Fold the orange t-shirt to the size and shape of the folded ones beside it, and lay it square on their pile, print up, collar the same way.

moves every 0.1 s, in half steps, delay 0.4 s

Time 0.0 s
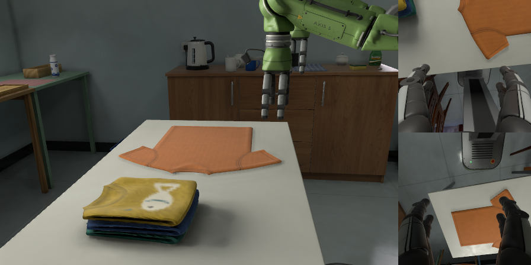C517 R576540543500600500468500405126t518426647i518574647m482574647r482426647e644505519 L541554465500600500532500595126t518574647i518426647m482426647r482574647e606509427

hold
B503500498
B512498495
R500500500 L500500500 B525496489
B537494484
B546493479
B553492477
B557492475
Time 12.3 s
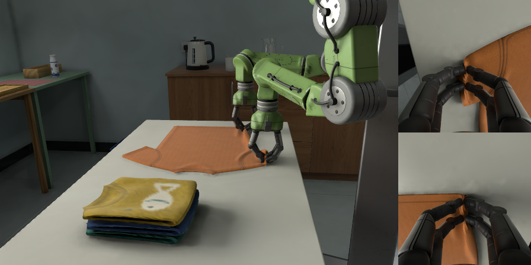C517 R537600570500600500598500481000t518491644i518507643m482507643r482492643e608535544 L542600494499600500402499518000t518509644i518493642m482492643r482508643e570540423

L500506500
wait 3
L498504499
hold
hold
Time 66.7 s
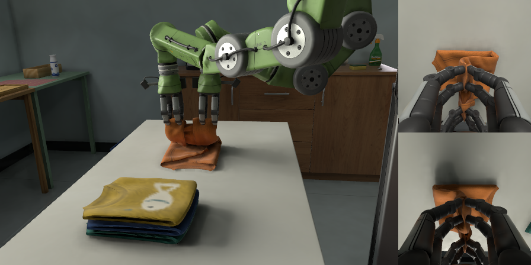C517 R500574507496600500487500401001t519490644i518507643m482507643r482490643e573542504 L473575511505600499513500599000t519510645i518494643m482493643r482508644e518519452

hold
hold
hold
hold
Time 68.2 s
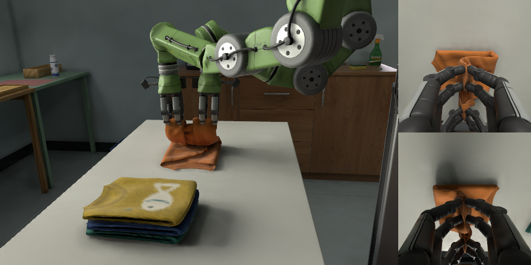C517 R500574508496600500487500401001t519490644i518507643m482507643r482490643e573542504 L473575511505600499513500599000t519510645i518494643m482493643r482508644e518519452

R499518483e505504497 L499518485499502502500
R500522481500502500500 L499520483
R500522481499502502500 L500522481
R500522481 L500522481502500501500
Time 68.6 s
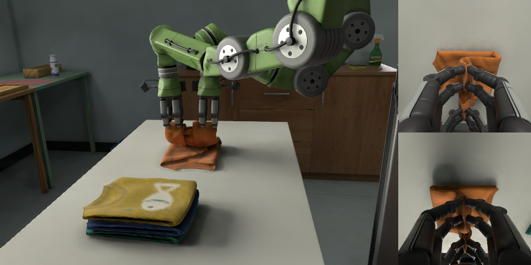C517 R500577506496600500487500401001t519490644i518507643m482507643r482490643e574543503 L473577509505600499513500599000t519510645i518494643m482493643r482508644e519521451

R500522481 L498522480
R500524481 L498524480
R500524481 L499524483
R499522483 L501522484
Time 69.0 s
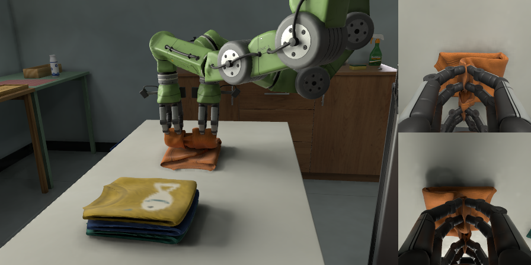C517 R499581502496600500486500401001t519490644i518507643m482507643r482490643e575545502 L472581506505600499514501599000t519510645i518494643m482493643r482508644e520523449

R499520483 L499520483
R499518485 L499520485
R498516487 L499518485
R500516487 L500516487
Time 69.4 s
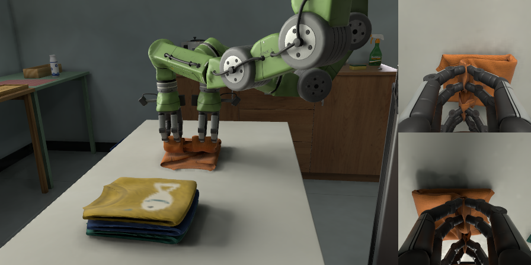C517 R499586499496600500486500401001t519490644i518507643m482507643r482490643e575547502 L471586503504600499514500599000t519510645i518494643m482493643r482508644e521526446

R501512490 L501512490
R502508494 L502506494
hold
hold
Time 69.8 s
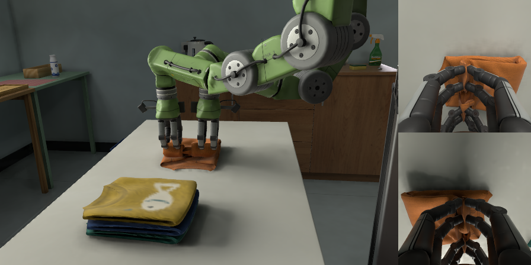C517 R498591496496600500486500401001t519490644i518507643m482507643r482490643e576548501 L471591499504600499514500599000t519510645i518494643m482493643r482508644e522528444

hold
hold
hold
hold
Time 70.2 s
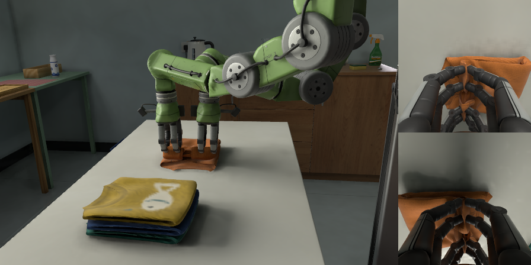C517 R498593494495600500486500401001t519490644i518507643m482507643r482490643e576548501 L471593498504600499514500599000t519510645i518494643m482493643r482508644e522529443

hold
hold
L501500498
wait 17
R502496501496500501500t500519490i500474485m500474485r500528484 L502496501496500501500t500480489i500526485m500527484r500472484
R502494501494500500500t500507497i500489495m500489495r500513494 L501494503491500501500t500492496i500510495m500512494r500488494
R502494501491500501500t500492501i500508502m500508502r500494501 L502494501491500501500t500507501i500491502m500492502r500508502
R501496498491500501500t500487503i500515504m500515504r500487503 L503496497491500501500t500512502i500483504m500485503r500515503
R501498496489500501500t500486502i500518503m500517503r500485503 L501496496491500501500t500513502i500481504m500483503r500517503
R502498494491500501500t500492501i500512502m500512502r500489502 L500496494489500503500t500508501i500488502m500489502r500511502
R501498496491500503500t500498500i500504500m500504500r500496500 L502498494489500501500t500502500i500496500m500496500r500504500
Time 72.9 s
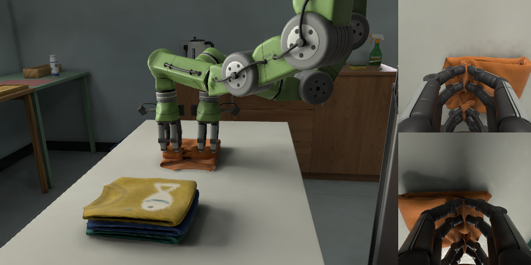C517 R498592494495600498486497401001t518490644i518507643m482508643r482490644e576548501 L471592498504600497514503599001t519511645i518494643m482492644r482508644e521528444

R501496496491500503500r500501500 L501496496491500501500
R501496496489500501500i500499500m500499500r500501500 L501496496491500501500i500501500r500499500
R501496496489500501500t500502499i500496499m500495499r500504499 L501496496491500501500
R501498496491500501500t500506499i500491498m500490498r500509498 L501496496491500503500
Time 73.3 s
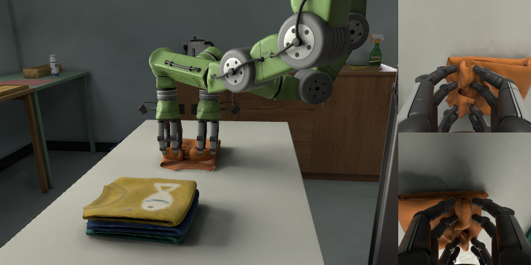C517 R498592494495599491486490401031t518476646i518523646m482523647r482477647e576548502 L471592497503599490514510599031t519523647i518477647m482477647r482523647e521527447

R501498496491500501500t500508498i500489497m500488497r500511497 L501496496491500501500
R501498492t500506499i500492498m500492498r500508498 L501498492494500500500
R501498485i500497500m500497500r500503500 L501500485
R500500481t500500501i500500501m500501501r500500501 L500500481
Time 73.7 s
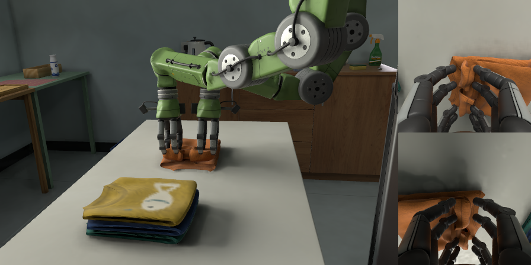C517 R498591493493598484486483402030t518477646i518523646m482523646r482477646e577549503 L471591497502599483513516598030t519523646i518477647m482477646r482523647e520525449

R498500480i500502501r500498501 L499500479
R498500480i500502501m500502501r500498501 L498500480
R498500480 L498500480
R498500480r500498501 L498500480
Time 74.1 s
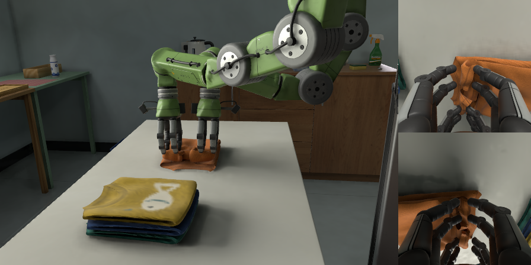C517 R498591491493598480486479403012t518484645i518513644m482513644r482487644e577549503 L470591495502598479513521597030t519523646i518477647m482477646r482523647e519524450

R498498480i500501501m500501501 L500500481
R500498481t500499501m500501501 L500500481
R500500481i500501501 L498500480
R500500481 L498500480
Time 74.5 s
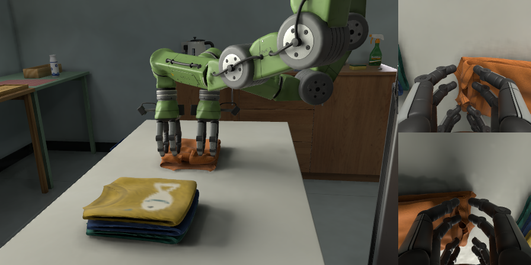C517 R497591487493598480487479403015t518484646i518515645m482514645r482485645e577549502 L470591491502598479513521597030t519523646i518477647m482477646r482523647e520525447

R499500483t500501500 L499500483
R499500489 L501498490
L502500494
hold
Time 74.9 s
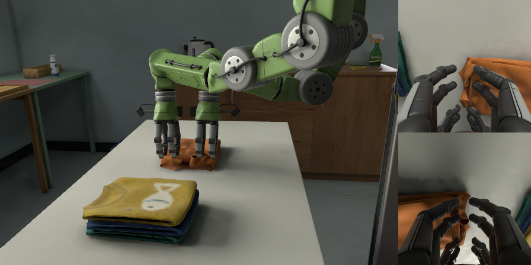C517 R497592483493598480487479403017t518483646i518516646m482516646r482484646e576549501 L469592487502598479513521597030t519523646i518477647m482477646r482523647e521526444

hold
hold
hold
R501500492496500501500t500499500 L500498494496500501500t500501500i500499500m500499500r500502500
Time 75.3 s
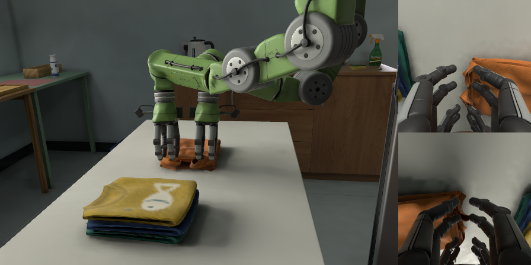C517 R496592481493598480487479403017t518484646i518516646m482516647r482484646e575549501 L469592485502598479513521597030t519523646i518477647m482477646r482523647e522526443

R501502485493500502500t500496500i500503500m500504500r500496501 L500500487493500502500
R499502483t500493500i500507500m500507500r500493501 L499502485
R499502483497500501500t500493500i500508500m500508500r500492500 L499504483i500499500
R499502483 L499502483
R499504485r500497500 L500504481
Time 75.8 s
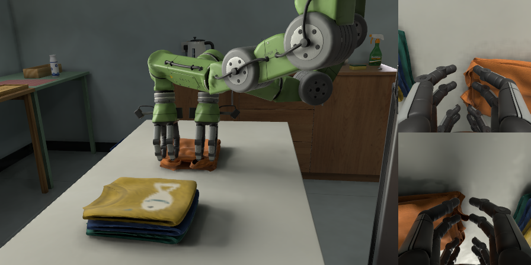C517 R496592481493597479487478403017t518484646i518516646m482516647r482484646e576549501 L469592484502597478513522597030t519523646i518477647m482477646r482523647e522526443

R499504485i500501500 L499504483
R499504483 L499502485
R501502485 L501502485
R501502490 L501502485
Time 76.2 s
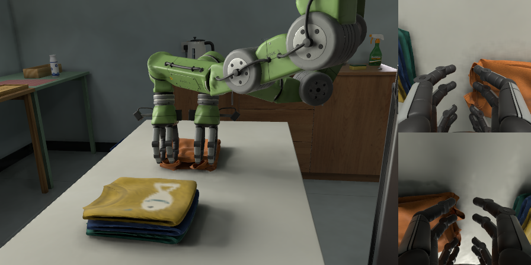C517 R496593477492597476487476404032t518476646i518524646m482524647r482476646e576549500 L468593481501597476513524596032t519524647i518476647m482476646r482525647e522527442

R502500494 L501502490
hold
R501498498
hold
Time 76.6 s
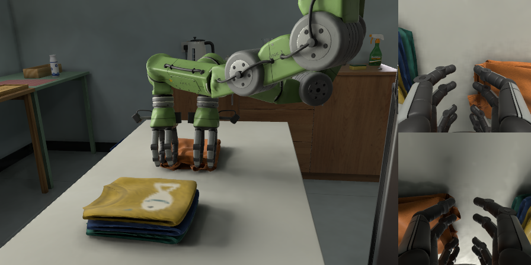C517 R495594474492597477487476404033t518476646i518525646m482524647r482475647e575549500 L468594477501597476513524596032t519524647i518476647m482476646r482525647e523527440

hold
hold
hold
L502498501
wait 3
R502490501t500494500i500505500m500506500r500495500 L503490499t500506500i500495500m500494500r500505500
R502482501 L502482501
R501476503t500496500 L503476503i500495500
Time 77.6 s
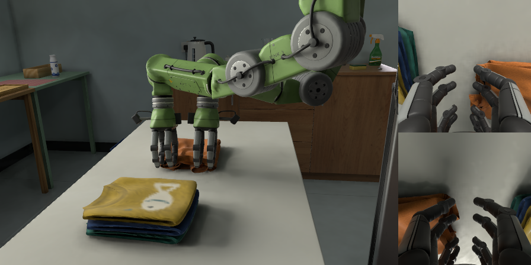C517 R495594473492597476487475404033t518476646i518525646m482524647r482475647e575549500 L468594477501597476513524596032t519524647i518476647m482476646r482525647e523528439

R503476503i500502500r500498500 L503474503
R503474505 L503474505
R502472507 L502472507
R503474509 L503472511498500499500
R504476514 L504474514
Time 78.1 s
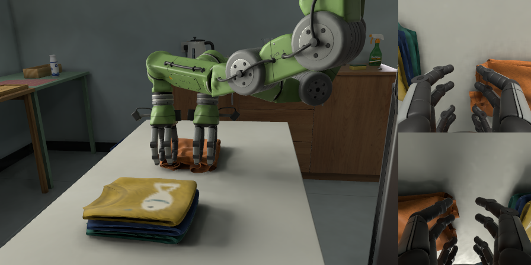C517 R495591473492597476487475404043t518470647i518529647m482529647r482471647e574549500 L468591477501597476513524596042t519530647i518471647m482471646r482529647e524527439

R505480516 L505478516
R504482520 L506482521
R506486533 L507486532
R507488549 L508488547
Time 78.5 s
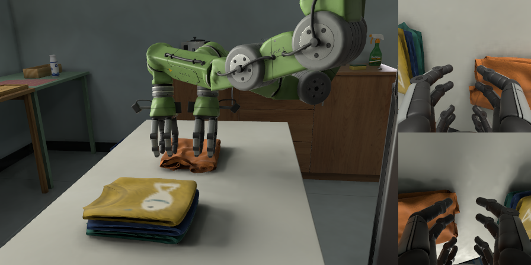C517 R496585475492597476487475404043t518470647i518530647m482530647r482471647e574548500 L468586478501597476513524596044t519530647i518470647m482470646r482529647e523524440

R511490564 L511490564
R513492576 L513490576
R514494580 L513492582
R514496580 L514494580
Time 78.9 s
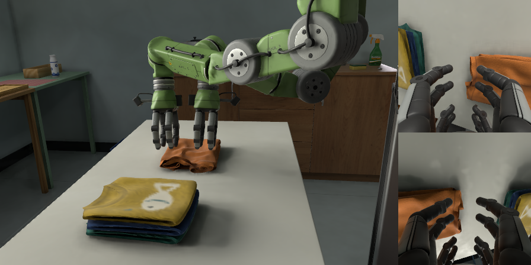C517 R496582480492597476487475404043t518470647i518530647m482530647r482471647e574547501 L469582483501597475513525596044t519530647i518470647m482470646r482529647e522522443

R512498573 L512498573
R513500565 L513500565
R511504558 L510502560
R509508556 L509506556
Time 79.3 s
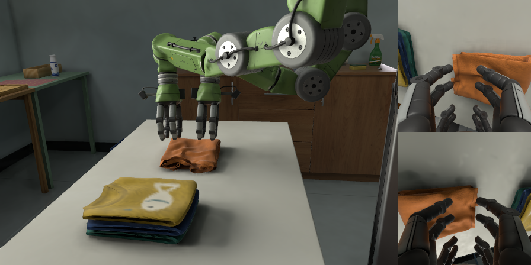C517 R498580495492597476487475404043t518470647i518530647m482530647r482471647e576546504 L471580498501597474513525596044t519530647i518470647m482470646r482530647e518518454

R508510553 L509508551
R507510549 L510510547
R507510542 L507510542
R507512538 L507512538
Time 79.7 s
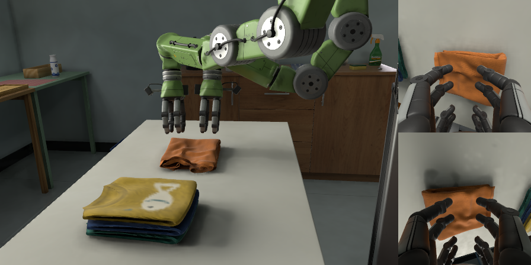C517 R501580509492597476487475404043t518470647i518530647m482530647r482471647e576546507 L473581513501597474513525596044t519530647i518470647m482470646r482530647e515514465

R506512533 L506510533
R506510527 L505510529
R505504516 L503504516
hold
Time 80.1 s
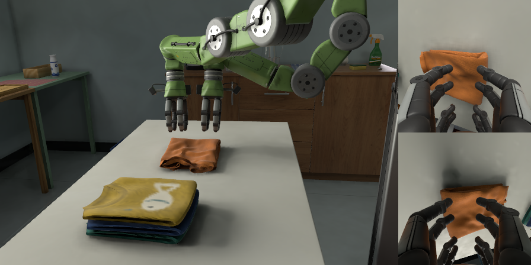C517 R502583520492597476487475404043t518470647i518530647m482530647r482471647e576545509 L475583523501597474513525596044t519530647i518470647m482470646r482530647e513510474

hold
hold
hold
hold
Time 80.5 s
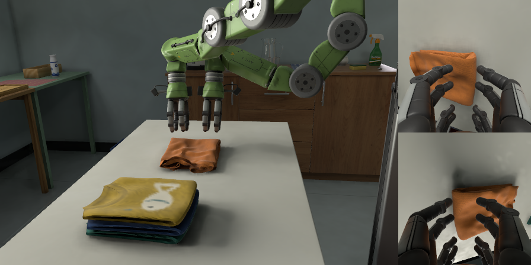C517 R503585526492597476487475404043t518470647i518530647m482530647r482471647e576545511 L475585529501597474513525596044t519530647i518470647m482470646r482530647e512504480

hold
L502498494
hold
hold
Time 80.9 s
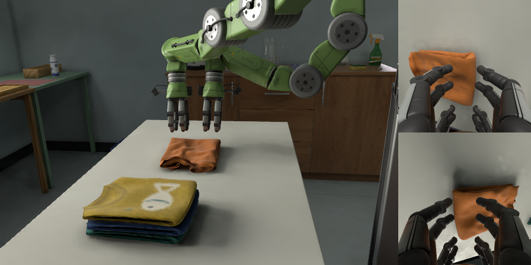C517 R503585526492597476487475404043t518470647i518530647m482530647r482471647e576545511 L475585529501597475513525596044t519530647i518470647m482470646r482530647e512504480

hold
hold
R501500496
R506500494 L506498494 B503500500
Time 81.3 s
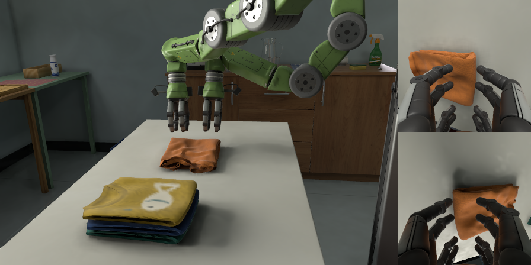C517 R503585526492597476487475404043t518470647i518530647m482530647r482471647e576545511 L475585529501597475513525596044t519530647i518470647m482470646r482530647e512505480

R512498489 L512498489 B506499500
R514498488 L516500484 B509498500
R517500487 L518500485 B511498500
R520500483 L521500481 B513498500
R523500480 L525498481 B514498500
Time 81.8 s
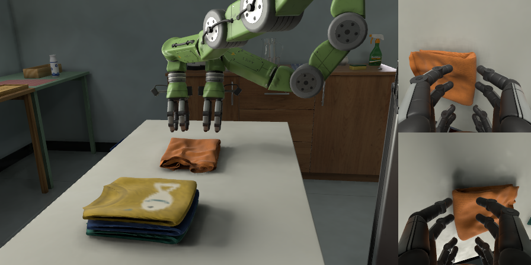C517 R503585526492597476487475404043t518470647i518530647m482530647r482471647e576546511 L476585529501597475513525596044t519530647i518470647m482470646r482530647e512505479

R524498478 L526498479 B515497500
R526498479 L526498479 B515497500
R525498481 L524500478 B514498500
R522500484 L523500482 B513498500
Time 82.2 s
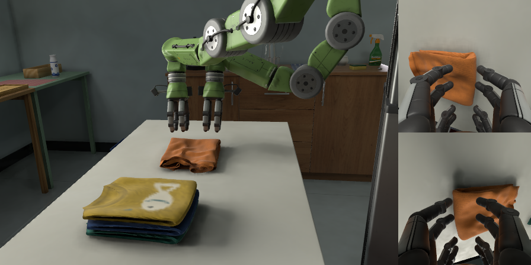C517 R503585526492597476487475404043t518470647i518530647m482530647r482471647e576546511 L475585529501597475513524596044t519530647i518470647m482470646r482530647e512511478

R518498485 L518498485 B511498500
R513498487 L514498488 B509498500
R509498490 L511498491 B505499499
B503500500
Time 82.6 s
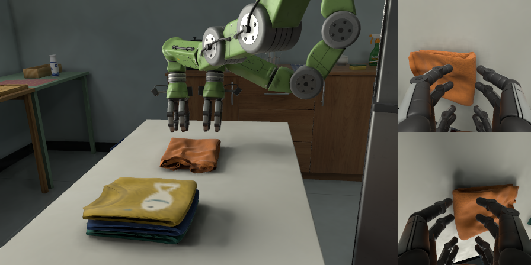C517 R503585526492597476487475404043t518470647i518530647m482530647r482471647e576547513 L475585529501597475513524596044t519530647i518470647m482470646r482530647e511515476

hold
hold
R501500498
hold
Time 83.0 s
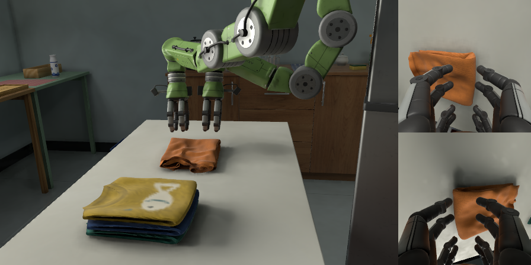C517 R503585526492597476487475404043t518470647i518530647m482530647r482471647e576547514 L475585529501597475513524596044t519530647i518470647m482470646r482530647e510517476

hold
hold
hold
R501504498 L501504498
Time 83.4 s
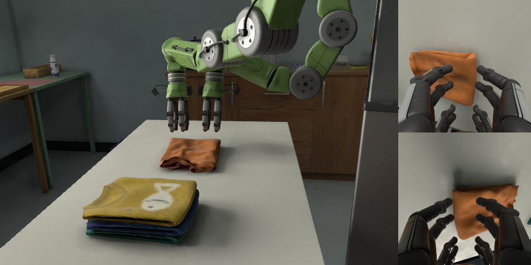C517 R503585526492597476487475404043t518470647i518530647m482530647r482471647e576547514 L475585529501597475513525596044t519530647i518470647m482470646r482530647e510517476

R501510498 L500510500
R501514498 L500514500
R500516500 L502514501
R500518500 L502518501502500501500
R501520498 L502520501
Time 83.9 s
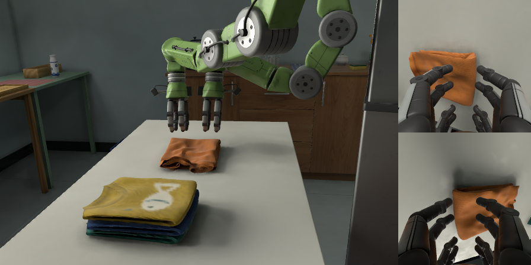C517 R503585526492597476487475404043t518470647i518530647m482530647r482471647e576547514 L475585529501597475513525596044t519530647i518470647m482470646r482530647e510517476

R501520496 L501520498
R501520498 L501518498
R501520498 L501518498
R501518498 L501518498
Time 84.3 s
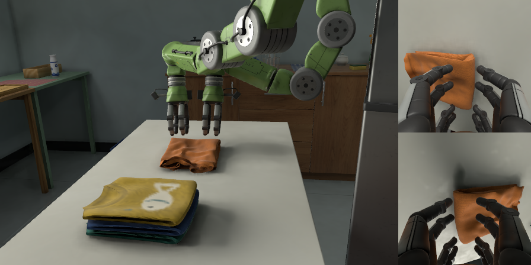C517 R502588526492597476487475404043t518470647i518530647m482530647r482471647e577548514 L475588530501597475513525596044t519530647i518470647m482470646r482530647e510518477

R501516496 L501518498
R501514498 L501514498
R503512499 L501510498
R501508498 L501510496
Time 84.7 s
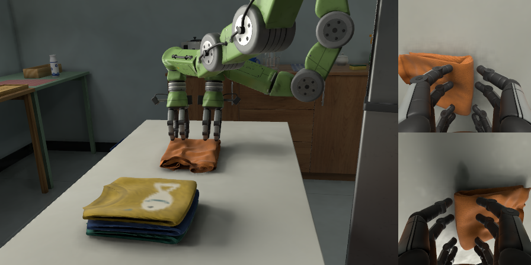C517 R502593526492597476487475404043t518470647i518530647m482530647r482471647e577549513 L475593530501597475513524596044t519530647i518470647m482470646r482530647e510520478

R501504496
hold
hold
hold
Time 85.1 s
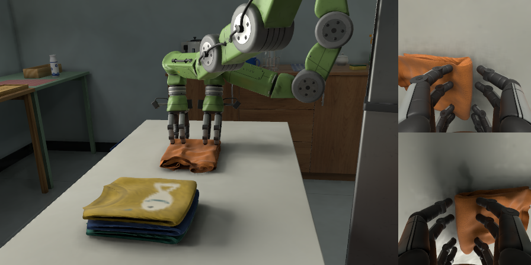C517 R502597526492597476487475404043t518470647i518530647m482530647r482471647e578550513 L475597530501597475513524596044t519530647i518470647m482470646r482530647e509520478

R501500498 L501500496
R501502498 L501502496
L501504498i500500499
R501502498 L501504498
L501504498
